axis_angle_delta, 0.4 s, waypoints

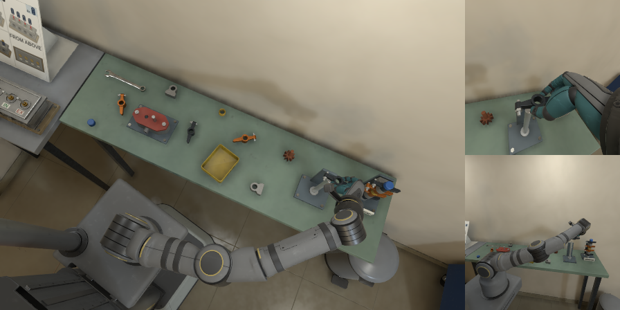R 522 -384 223, 27 46 -85, 86 -52 0, 12, tips 12 22 104, 13 55 105, 6 38 53. Base. Camera 138 -218 1084, 29 13 -95, 58 -81 6

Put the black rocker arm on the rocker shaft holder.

position: 0.7 1.3 -0.9; rotation: 0.03 -0.02 1.00 4.5; gripper: 0.0; thumb: 0.1 1.6 -0.5; index: 0.2 -1.6 -0.5; middle: 0.0 0.0 0.1
base: 0.0 0.0 0.0
